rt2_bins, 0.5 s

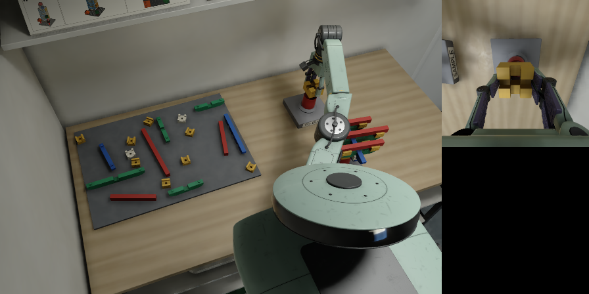R 796 -392 148, 0 1 -100, 100 -1 0, 57. Base. Camera -95 323 1250, 54 -20 -81, -33 -94 1

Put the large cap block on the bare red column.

0 130 129 125 128 128 128 153 128 128 128
